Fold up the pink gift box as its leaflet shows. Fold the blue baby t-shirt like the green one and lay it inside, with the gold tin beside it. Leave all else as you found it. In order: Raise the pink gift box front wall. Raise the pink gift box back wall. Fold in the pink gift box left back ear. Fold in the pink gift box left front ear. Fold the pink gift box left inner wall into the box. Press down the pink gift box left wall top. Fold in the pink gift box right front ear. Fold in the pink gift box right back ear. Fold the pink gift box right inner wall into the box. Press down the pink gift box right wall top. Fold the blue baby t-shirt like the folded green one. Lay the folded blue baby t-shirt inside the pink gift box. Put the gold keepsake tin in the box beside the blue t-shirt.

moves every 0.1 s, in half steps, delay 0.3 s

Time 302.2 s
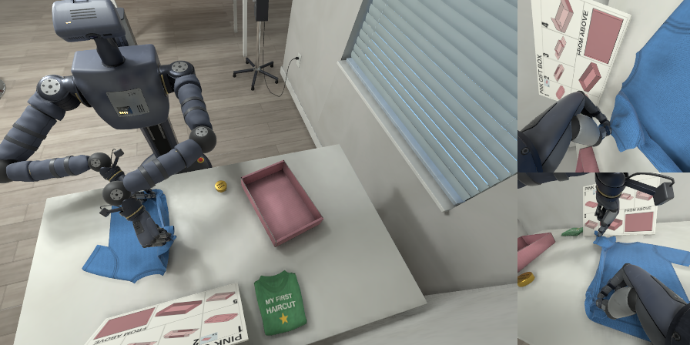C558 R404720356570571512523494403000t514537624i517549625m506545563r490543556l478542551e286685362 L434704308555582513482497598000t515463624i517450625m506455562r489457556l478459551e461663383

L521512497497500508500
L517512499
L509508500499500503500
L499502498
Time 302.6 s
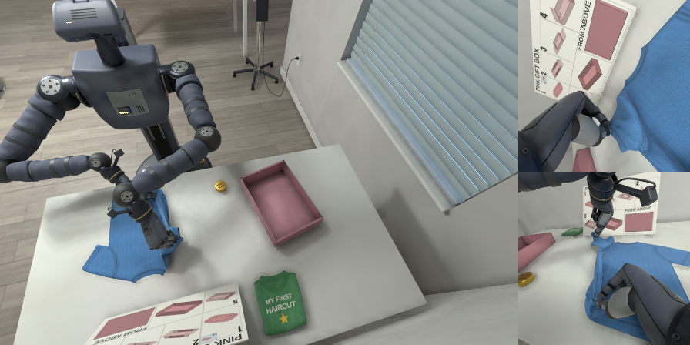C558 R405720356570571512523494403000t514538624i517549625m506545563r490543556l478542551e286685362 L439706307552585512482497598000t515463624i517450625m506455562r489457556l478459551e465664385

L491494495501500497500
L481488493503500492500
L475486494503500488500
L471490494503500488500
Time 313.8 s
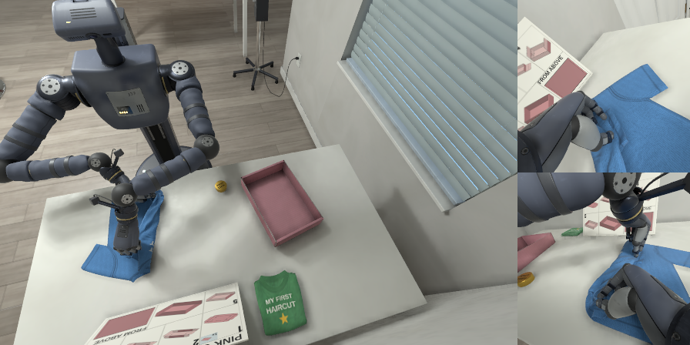C558 R404719356570571512523494403000t514537624i517549625m506545563r490543556l478542551e286685362 L398719306502600499510501599013t515473625i515434625m507456574r490460566l479461559e461677385

L487462501
L492462502
L495474503
L498486501
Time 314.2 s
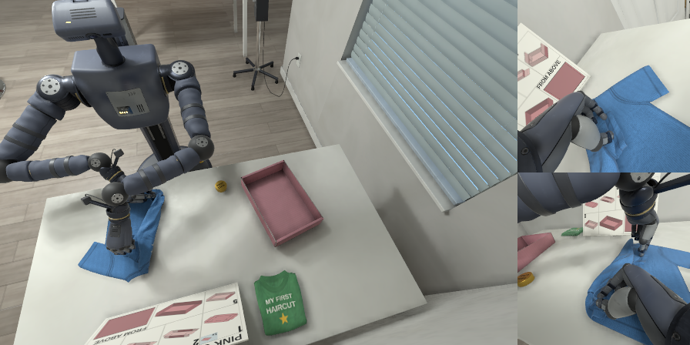C558 R405720356570571512523494403000t514538624i517549625m506545563r490543556l478542551e286685362 L395716306505600500510500599013t515473625i515434625m507456574r490460566l479461559e457675383

hold
hold
hold
hold
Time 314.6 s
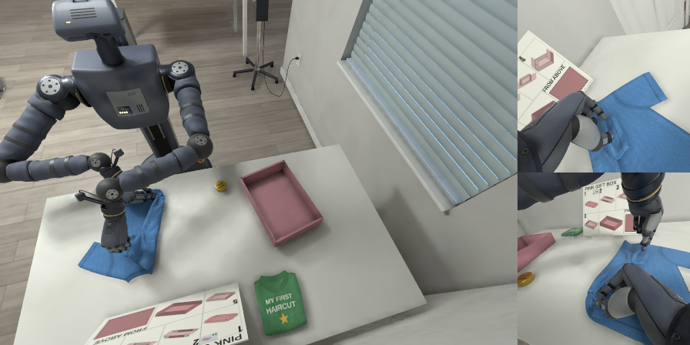C558 R405719356570571512523494403000t514538624i517549625m506545563r490543556l478542551e286685362 L394711306504600500510500599013t515473625i515434625m507456574r490460566l479461559e456672383

R498500501501500497500
R496500502502500495500
R491502504503500492500
R488502503502500490500
R488502503503500488500
R488502503503500488500
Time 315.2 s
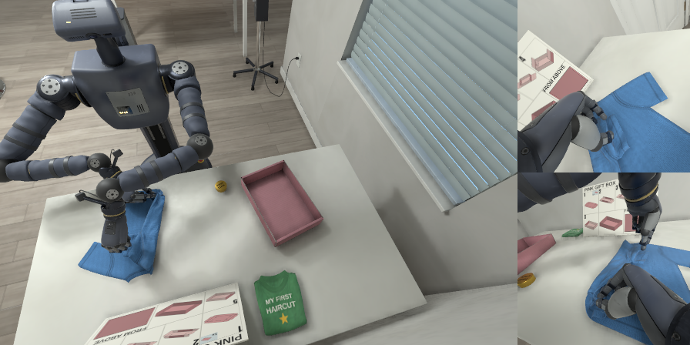C558 R404719356571569513523494403000t514538624i517549625m506545563r490543556l478542551e285686363 L394711306504600500510500599013t515473625i515434625m507456574r490460566l479461559e456672383

R488502503503500488500
R488502503503500488500
R490502502503500492500
R493500503502500495500i508463475
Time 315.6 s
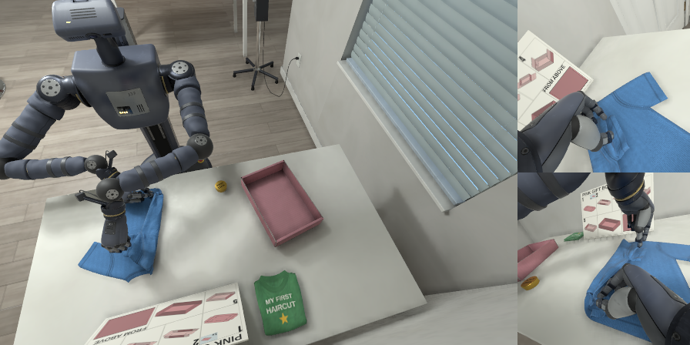C558 R402720357577562514523494403000t514538624i517549625m506545563r490543556l478542551e280688367 L394711306504600500510500599013t515473625i515434625m507456574r490460566l479461559e456672383

hold
hold
hold
hold
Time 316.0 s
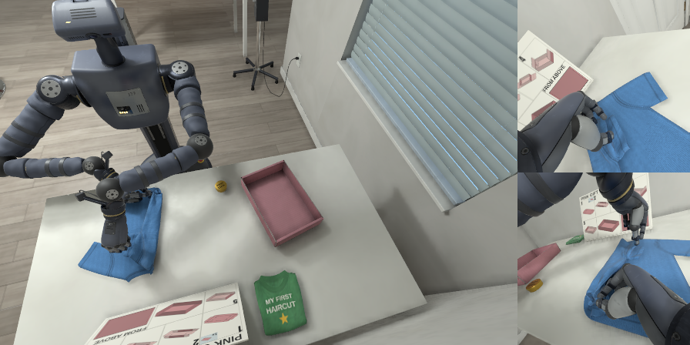C558 R400720358580557515522495403000t514538624i517549625m506545563r490543556l478542551e276690370 L394711306504600500510500599013t515473625i515434625m507456574r490460566l479461559e456672383

Rt505535482i507467479m500500501r500500501
Rt503518492i503485492m500499505r500499502l501498502
Rt501498499i499509500m500501507r500499505l501498506
Rt501490501i498517501m500499509r500498505l501498507
Rt502488501i498518500m500499507
R500500500r500500502l500499503
Rt500496500i499504500r500500502l500500502
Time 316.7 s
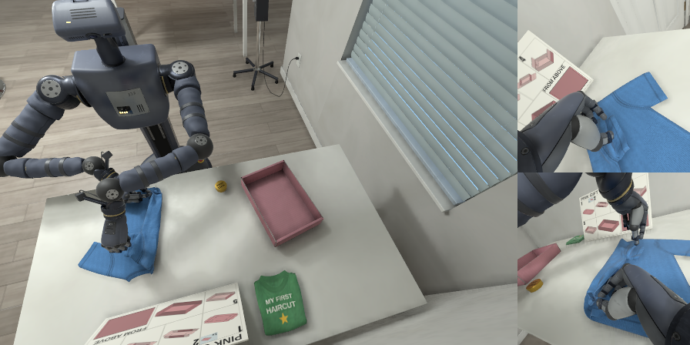C558 R400720358580557515522495403000t514537623i517553625m506545568r490542560l479540555e276690370 L394711306504600500510500599013t515473625i515434625m507456574r490460566l479461559e456672383

Rr500500502
Rt500501500r500500502
Rt500501500i500499500r500500502
hold
R497498499r500499501
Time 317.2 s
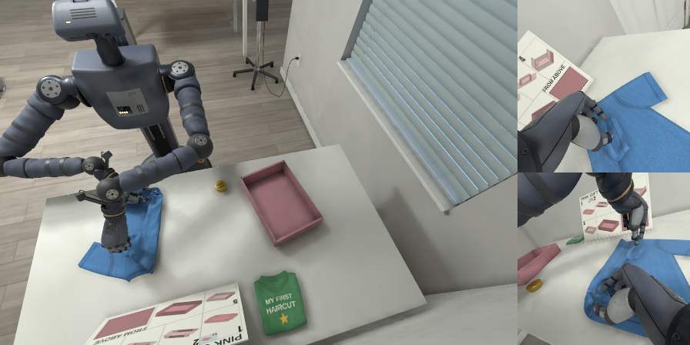C558 R400720358580557515522495403014t515526624i515568625m506544574r490541563l479539559e276690370 L394711306504600500510500599013t515473625i515434625m507456574r490460566l479461559e456672383

R495496498i500499500r500499501
R492494497
R488490497499500503500
R485486496498500505500e488470493
R482482495497500508500e488466493
R480482494498500510500
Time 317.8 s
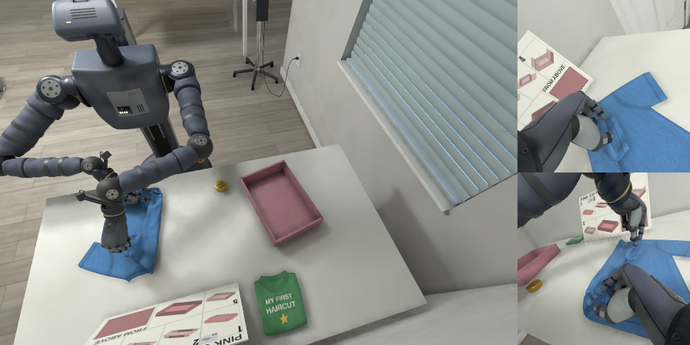C558 R399719357580557515522495403013t515527624i515567625m506544574r490540566l479539560e275689371 L394711306504600500510500599013t515473625i515434625m507456574r490460566l479461559e456672383

R481480491498500510500
R482480491497498512500
R484480490496498515500
R483480488496500515500
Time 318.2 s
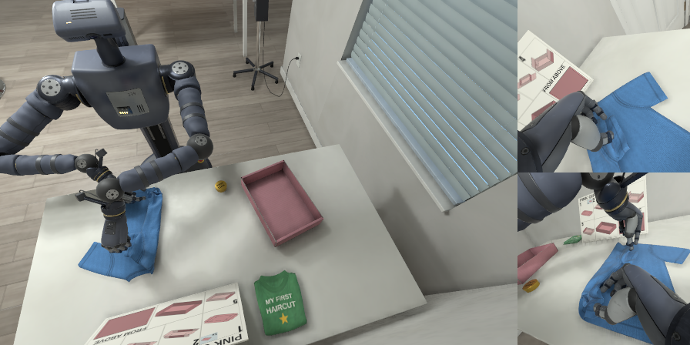C558 R395716356577562514522494403013t515527624i515567625m506544574r490540566l479539560e272683370 L394711306504600500510500599013t515473625i515434625m507456574r490460566l479461559e456672383

R485478487496500515500
R487478486496500515500
R490482487497500512500
R493486490497500508500
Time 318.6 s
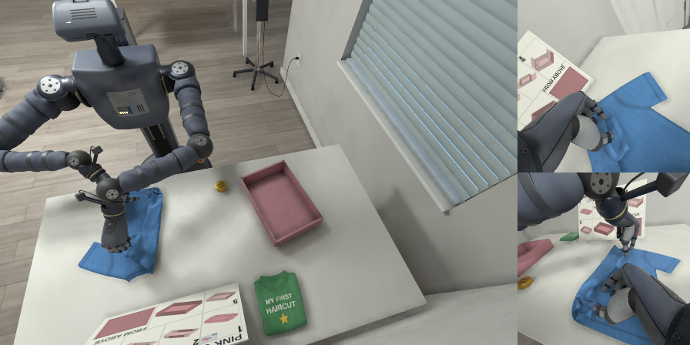C558 R391712354571569513523494403013t515527624i515567625m506544574r490540566l479539560e271676369 L394711306504600500510500599013t515473625i515434625m507456574r490460566l479461559e456672383

R495492494498500505500
hold
hold
hold
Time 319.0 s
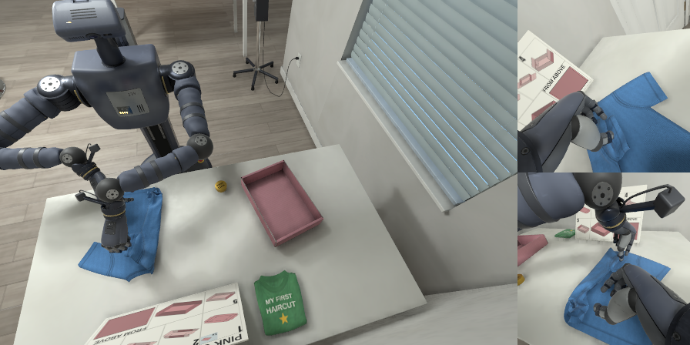C558 R388709351565575512524494403013t515527624i515567625m506544574r490540566l479539560e271670367 L394711306504600500510500599013t515473625i515434625m507456574r490460566l479461559e456672383

R493500490 L502498499
R484498479 L504496498500498500500
R471498461500502500500 L506494499500496500500
R460498448 L510494498498496501500
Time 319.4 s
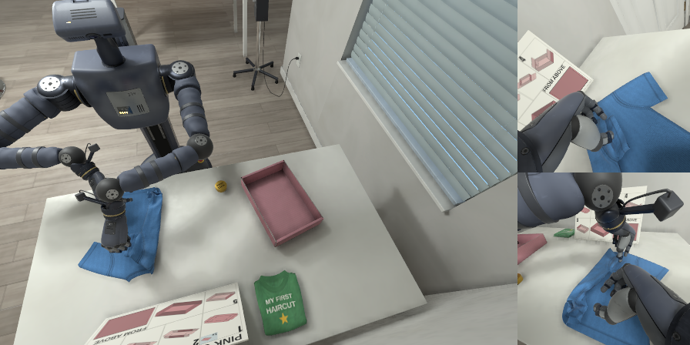C558 R388708351564576511524494403013t515527624i515567625m506544574r490540566l479539560e271670367 L394711306504600500510500599013t515473625i515434625m507456574r490460566l479461559e456672383

R456498443499502498500e469478528 L511496495499496503500
R459498444501502497500e472476524 L511496495499494503500
R462498443 L511496495499494503500
R465498444500502500500 L511498495499494503500
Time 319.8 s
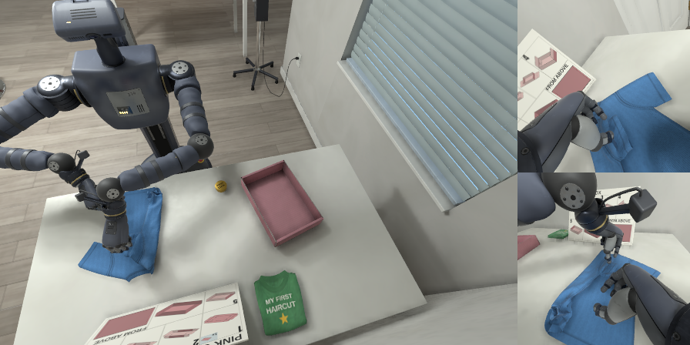C558 R382708343564576511523494403013t515527624i515567625m506544574r490540566l479539560e266667371 L395710306504600499508500600013t515473625i515434625m507456574r490460566l479461559e457672383

R466500445500502500500 L511498495
R468500446499502498500 L509498496501496502500
R470500445 L509498496499494503500
R472502445502502499500 L509500496
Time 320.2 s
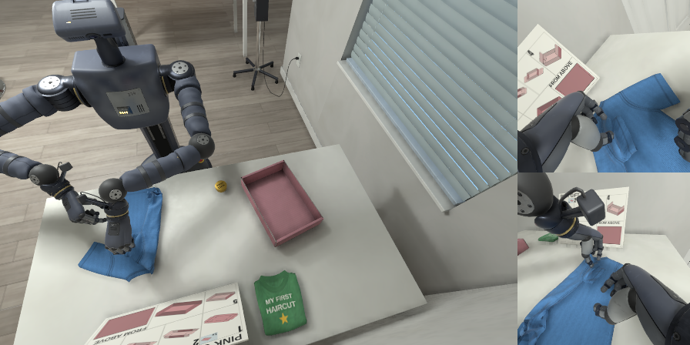C558 R373707330565576510522494403013t515527624i515567625m506544574r490540566l479539560e261663376 L397710305502600499503501600013t515473625i515434625m507456574r490460566l479461559e458672383

R473506442 L511500495498496501500
R474510439502502499500 L510500493501494502500
R475514437 L510500493501494502500
R478516438500502500500 L508500494500496500500
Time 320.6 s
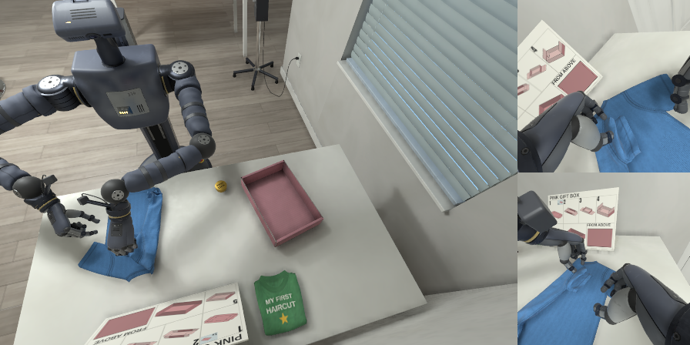C558 R366708318565575510521495402013t515527624i515567625m506544574r490540566l479539560e260662376 L399710304501600498500502600013t515473625i515434625m507456574r490460566l479461559e458672383

R480518443503502501500 L508502494500496500500e503494501
R483520450 L508504494500496500500
R487520458502502499500 L510506493500496500500
R491520467 L509508491500496500500
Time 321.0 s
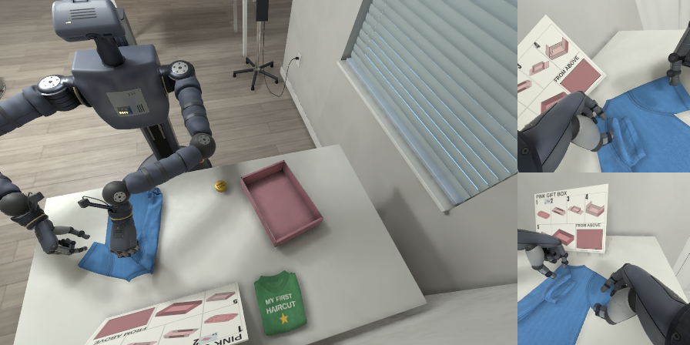C558 R362710306566575510520495402013t515527624i515567625m506544574r490540566l479539560e263661374 L401710302500600499497501600013t515473625i515434625m507456574r490460566l479461559e459672383

R495520476e511504490 L507508492500494500500
R499518483 L506508493
R501518488 L508510494500496500500
R501520493 L508510494500496500500
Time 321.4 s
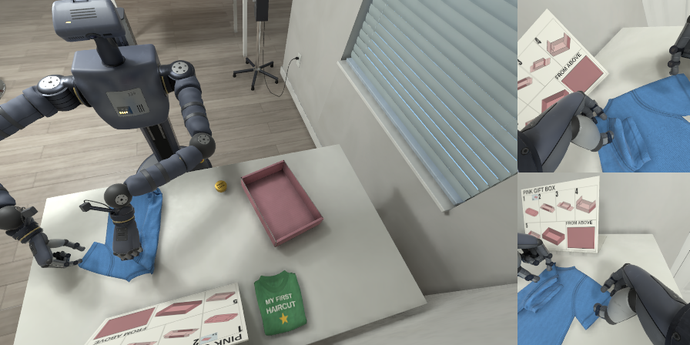C558 R358715296566574511519497402013t515527624i515567625m506544574r490540566l479539560e266663370 L403711300500600499493501600013t515473625i515434625m507456574r490460566l479461559e458672383

R499516494 L506508493498496501500
R499510498 L505506496
R500504500
hold
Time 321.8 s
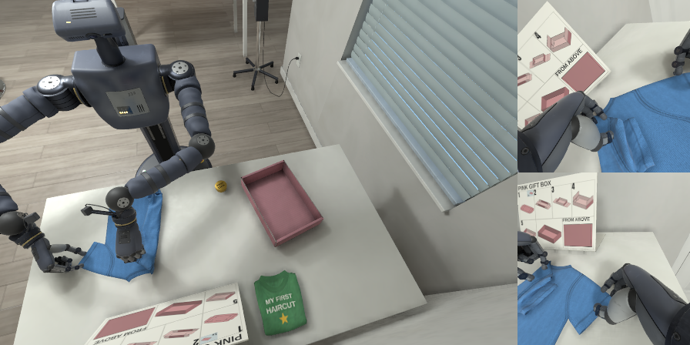C558 R358719294566574511519497402013t515527624i515567625m506544574r490540566l479539560e268665369 L405713299500600499490501599013t515473625i515434625m507456574r490460566l479461559e458673383

hold
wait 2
R503506501
R504514503
R503516501
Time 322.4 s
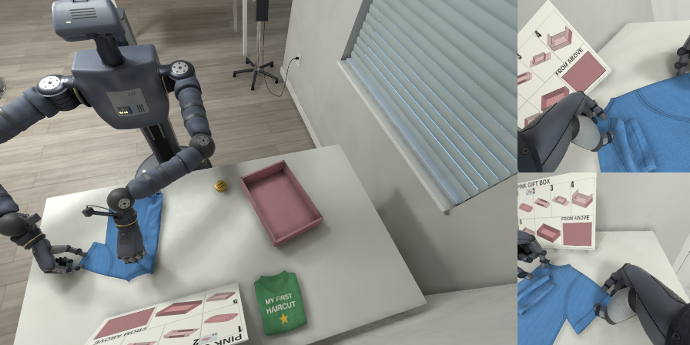C558 R358720293566574510519497402013t515527624i515567625m506544574r490540566l479539560e268665368 L405714298500600498489502599013t515473625i515434625m507456574r490460566l479461559e458673383

R502512499
R500510500
Rt497500500
hold
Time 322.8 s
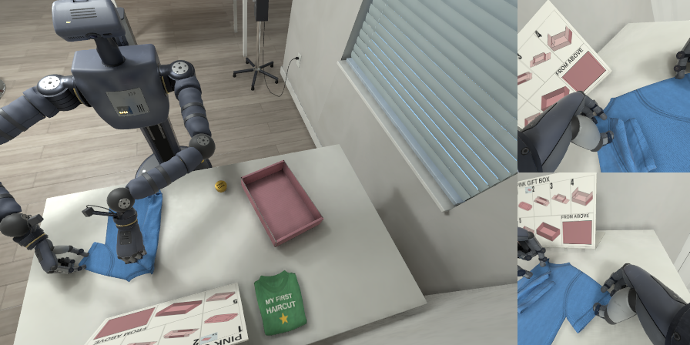C558 R359722293566574510519497402012t517527624i515567625m506544574r490540566l479539560e269666368 L405714298500600498489502599013t515473625i515434625m507456574r490460566l479461559e458673383

Rt496499500
Rt495499500
hold
Rt494499500
hold
Rt494499500
Rt493499500
hold
Rt493499500 L499502498
Rt492499500 L499506498
R500508500 L501512497
Rt492498500 L502518499
L502520499
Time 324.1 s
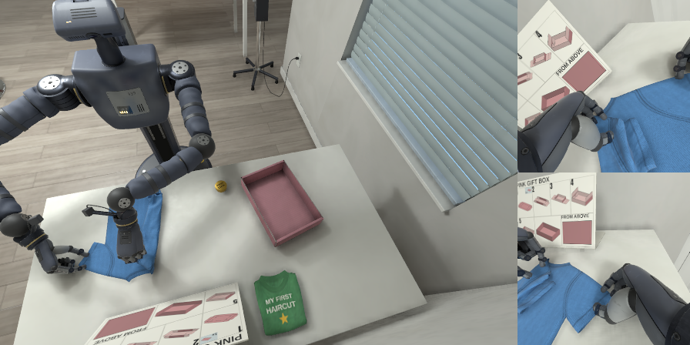C558 R359722294567574510518497402012t517528624i515566625m506544574r490540566l479539560e269667368 L405714299500600498489502599013t515473625i515434625m507456574r490460566l479461559e458673383

Rt492498500 L502522499
R498508501 L502522499
L502520499
L502518499
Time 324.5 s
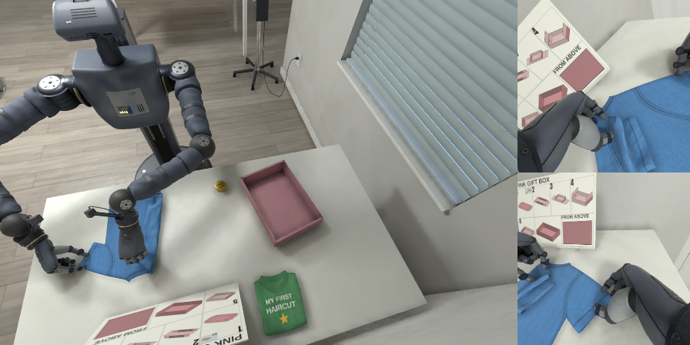C558 R359722293567574510518497402012t516527625i515566625m506544574r490540566l479539560e269667368 L405717299500600498489502599013t515473625i515434625m507456574r490460566l479461559e458675384

R498508501t492498499 L502516499
L502512499
hold
hold
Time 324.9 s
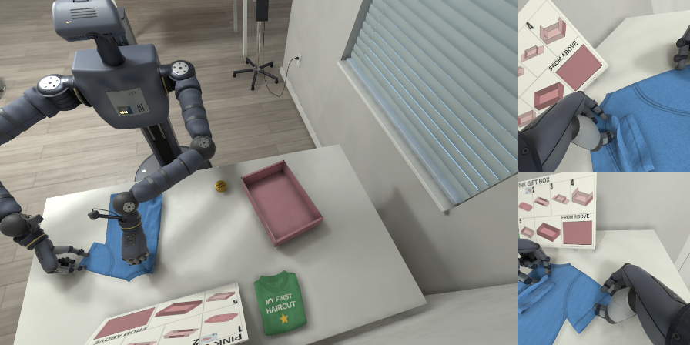C558 R359722293567574510519497402012t515528625i515566625m506544574r490540566l479539560e269666368 L406721299500600498489502599013t515473625i515434625m507456574r490460566l479461559e458677384

Rt494498500 L502508499
L502506499
Lt500501500
hold
Rt495498500
hold
Lt500501500
Li500501500
hold
Rt495497501 L502504499
Rt496497501 L505502497
L509502496502498499500i499500500
L512500497t499501500
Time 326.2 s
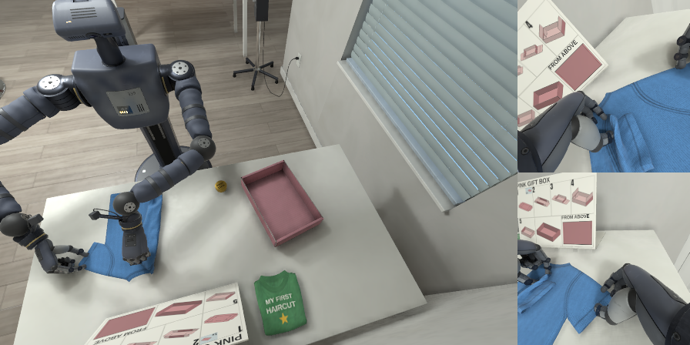C558 R359722294567574510519497402012t514527624i515566625m506544574r490540566l479539560e269666368 L406721299500600498489502599012t515473624i515434625m507456574r490460566l479461559e458677384

L512500497500498500500
L513502499500496500500
L513502499500496500500
L514502496500496500500i500499500
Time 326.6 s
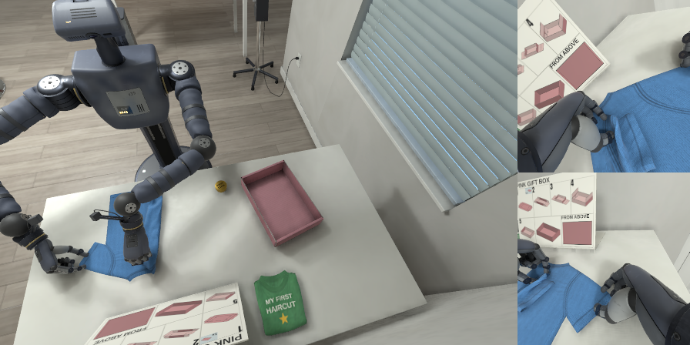C558 R359722293567574510518497402013t515527625i515566625m506544574r490540566l479539560e269666368 L408721298500600499488501599013t515473624i515434625m507456574r490460566l479461559e458677384

Rt496498500 L514502496500496500500
R501508502 L514502496500496500500t500499500
L514502498499496498500
L514502498500496500500t499499500
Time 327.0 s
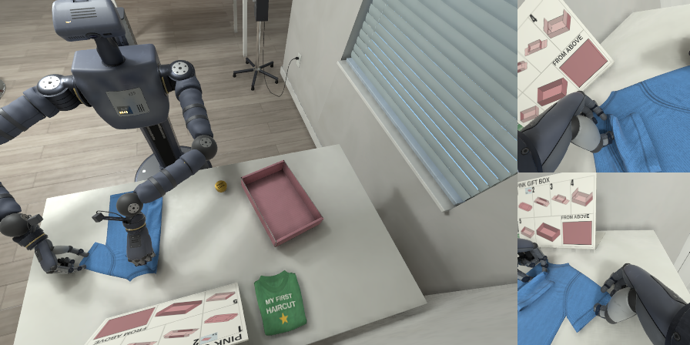C558 R359722293567574510518497402013t515527625i515566625m506544574r490540566l479539560e269666368 L410721298500600498486502599014t515474624i515434625m507456574r490460566l479461559e459677385

Rt496497499 L510502498
L507502497500498500500
hold
Rt497497500
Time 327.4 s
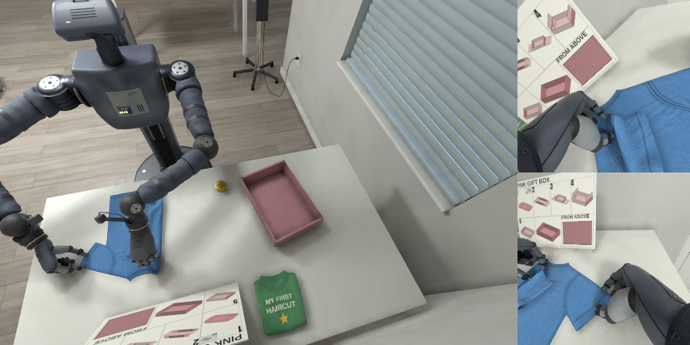C558 R359722294566574510518497402012t515527625i515566625m506544574r490540566l479539560e269666368 L413721297500600498483502598013t515473624i515434625m507456574r490460566l479461559e460677385

Rt500502500i501496499l500500499
R498508501t500508499i501490498m500500498r500500497l500500498
Rt501514497i502485496m500500497l501500497
Rm500500497r500500497
R499506498t499505499i501496499m500500497r500500497l501501497
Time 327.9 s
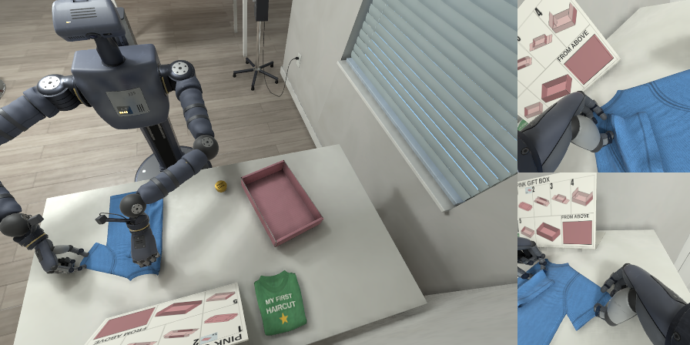C558 R359722294566574510518497402012t515527624i515566625m506544574r490540566l479539560e269666368 L414721297500600498482502598013t515473624i515434625m507456574r490460566l479461559e460677385

Rt498500501i499501501m500500497r500500497
R500506500t498498501i499503501m500500497r500500497l500500498
Ri499503501m500500497r500501497l500500498
Rt497497501r500501499
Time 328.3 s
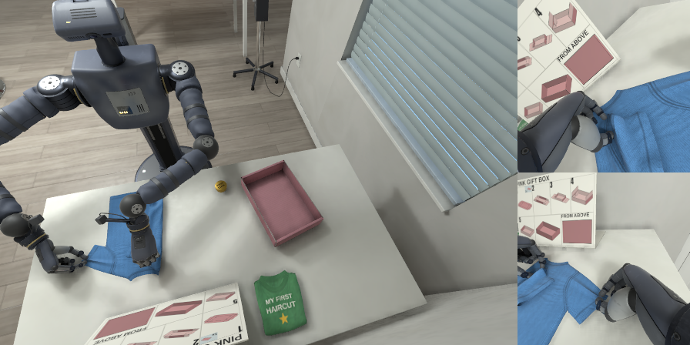C558 R359723294566574510519497402000t518538622i517554622m506544570r490540562l479540556e269667368 L414721297500600498482502598013t515473624i515434625m507456574r490460566l479461559e460677385

Rt497496501i499503501m500501500l500501500
Rt497495502i499504502m500500502r500500502l500500502 L500500500
Rm500500503r500500503 L502498499t500499501
Rm500499503l500499502 L506496499
Ri500501501m500500503r500500502l500499502 L508496498500498500500
Rr500500502 L510498498
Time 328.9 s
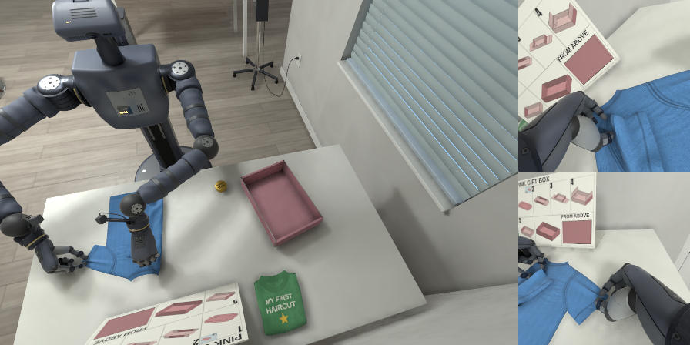C558 R359723294566574510518497402000t518536623i516557624m506544568r490541560l479540555e269667368 L413721297500600498482502598013t515473624i515433625m507456574r490460566l479461559e460677385

L513500499500496500500t500501499
Rt497498500m500500501l501500501 L514500498500494500500
L514500498
Rt497498501r500500501 L514500498500496500500
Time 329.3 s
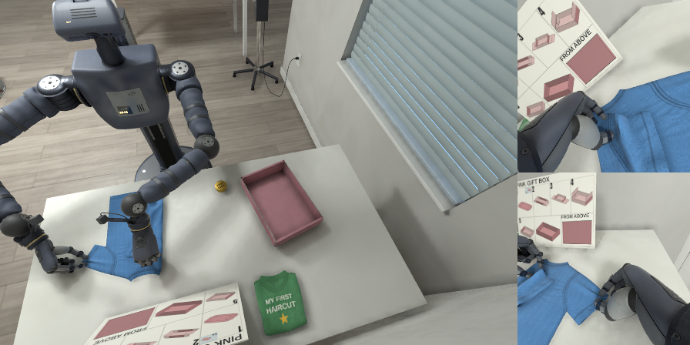C558 R359723293567574510518497402000t518536624i516557625m507544571r490541563l478539557e269667368 L415720297500600498481502598012t515472625i515433625m507456574r490460566l479461559e461677385

Rm500500501 L515500500500496500500
L513502500500496500500
L511502499500496500500
Rt497498500i499500500
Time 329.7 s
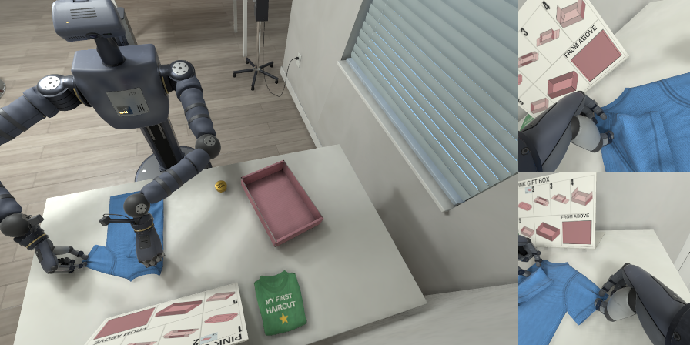C558 R359723293567574510518497402000t518536623i516557625m507544572r491541564l479539558e269667368 L418720297500600498478502597013t515473624i515433625m507456574r490460566l479461559e462677386

Rl500500501
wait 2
L500494500t500501500i500499500
L500486500
L501476502
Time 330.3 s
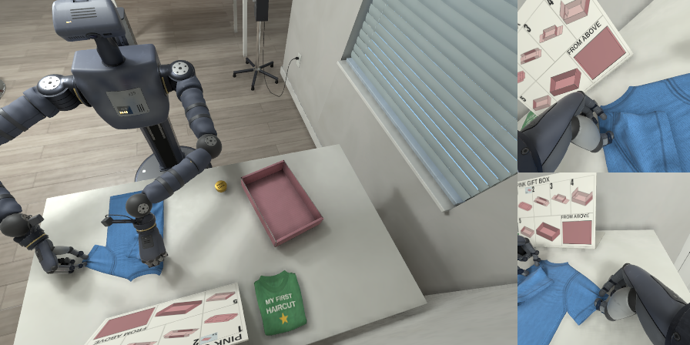C558 R359723293567574510518497402000t518536624i516557625m507544573r491541565l479539559e269667368 L420720297500600498475502597013t515473624i515433625m507456574r490460566l479461559e463677386

L502470504
L502468508501500502500
L502472514501500506500
L501474530497500512500e536496516
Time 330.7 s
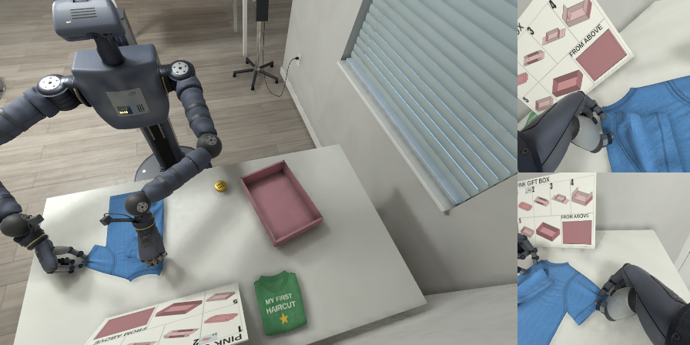C558 R359723293567574510518497402000t518536624i516557625m507544573r491541565l479539559e269667368 L420718297500600498475502597014t515474624i515433625m507456574r490460566l479461559e464676386

L499478549496500515500e550502527
R501508502i500501500 L498478567497500517500e556510536
L497480579497500517500e560514543
L496484586497500517500e557516546
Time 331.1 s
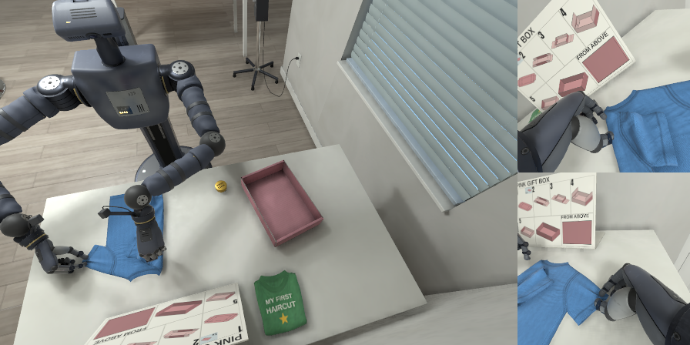C558 R359723293567574510518497402000t518536624i516557625m507544573r491541565l479539559e269667368 L420712300497600498475502597014t515474624i515433625m507456574r490460566l479461559e468674388

L493490589497500517500e554518550
L490492582498500519500
L489498576498502519500
L489502567496502520500
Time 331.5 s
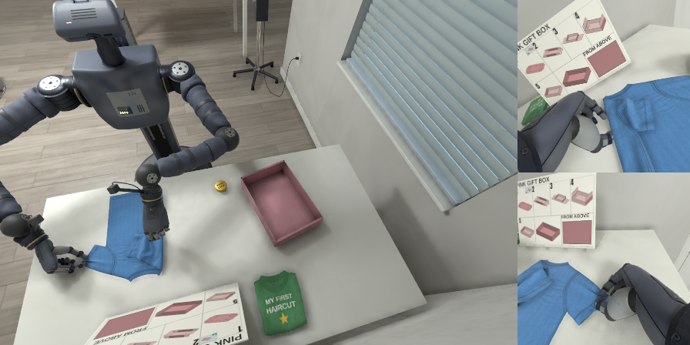C558 R359723293567574510518497402000t518536623i516557625m507544573r491541565l479539559e269667368 L420707315485599494475502597014t515474624i515433625m507456574r490460566l479461559e481677397

L488506565496500520500
L488506563496500520500
L488508563498500519500
L489510562498500519500e527516549
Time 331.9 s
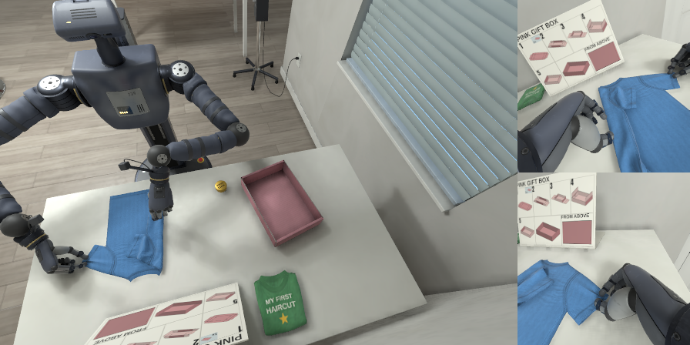C558 R359723293567574510519497402000t518536623i516557625m507544573r491541565l479539559e269667368 L417705334471595491475502597014t515474624i515433625m507456574r490460566l479461559e490682407

L487512561496500520500
L486516560495500518500
L486518555497500517500
L491516542498502514500
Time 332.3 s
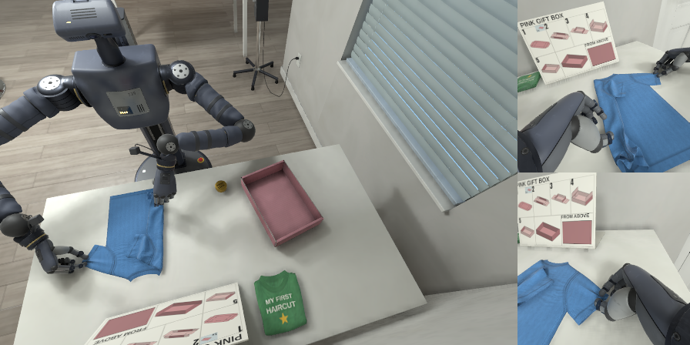C558 R359723293567574510518497402000t518536623i516557625m507544573r491541565l479539559e269667368 L414706346459590488475501597014t515474624i515433625m507456574r490460566l479461559e496686417

L494512529498502510500
L496508515498500505500
hold
hold
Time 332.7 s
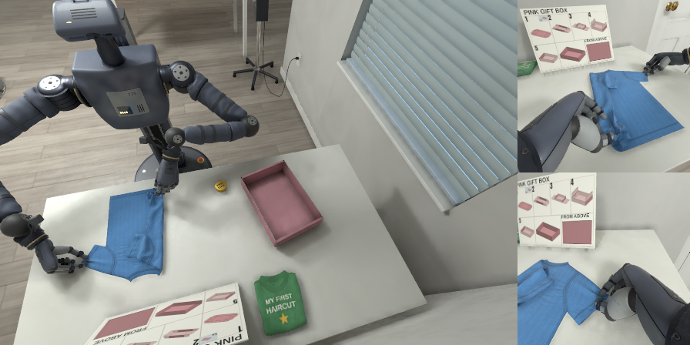C558 R359723293566574510518497402000t518536623i516557625m507544573r491541565l479539559e269667368 L411710359447583485475501597014t515474624i515433625m507456574r490460566l479461559e500691428

hold
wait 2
L501500497
hold
hold
